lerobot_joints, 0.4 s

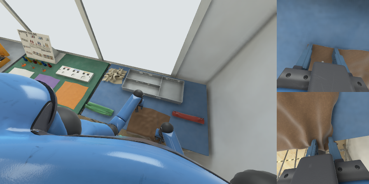R joints -30 -21 107 4 -93 30, 242 -106 18, -13 0 -99, 0 -100 0, 30. L joints -13 4 83 0 -87 13, 448 129 14, 0 0 -100, 0 -100 0, 54. Torso joints 806. Base. Camera 94 19 896, 49 15 -86, 29 -96 0
{"right_j1.pos": -29.8, "right_j2.pos": -20.6, "right_j3.pos": 106.8, "right_j4.pos": 3.8, "right_j5.pos": -93.0, "right_j6.pos": 29.8, "right_grip.pos": 32, "left_j1.pos": -13.1, "left_j2.pos": 4.1, "left_j3.pos": 82.8, "left_j4.pos": 0.1, "left_j5.pos": -86.7, "left_j6.pos": 13.2, "left_grip.pos": 58, "t1.pos": 806.1, "forward.pos": 0.0, "left.pos": 0.0, "turn_left.pos": 0.0}

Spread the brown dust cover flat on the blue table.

{"right_j1.pos": -27.6, "right_j2.pos": -21.1, "right_j3.pos": 107.2, "right_j4.pos": 3.6, "right_j5.pos": -92.9, "right_j6.pos": 27.6, "right_grip.pos": 47, "left_j1.pos": -13.0, "left_j2.pos": 4.0, "left_j3.pos": 82.4, "left_j4.pos": 0.3, "left_j5.pos": -86.5, "left_j6.pos": 13.1, "left_grip.pos": 58, "t1.pos": 805.8, "forward.pos": 0.1, "left.pos": -0.1, "turn_left.pos": 0.0}
